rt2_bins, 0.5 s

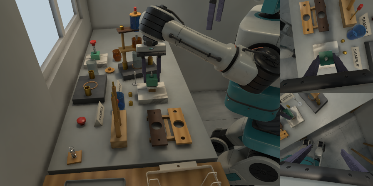R 306 -211 288, 0 0 -100, 0 -100 0, 128. L 466 111 92, -12 17 -98, 81 59 0, 51. Base. Camera 37 827 636, 46 -66 -60, -84 -55 -4

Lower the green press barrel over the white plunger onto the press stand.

0 128 128 128 128 128 128 0 128 128 120 128 128 128 168 128 128 128
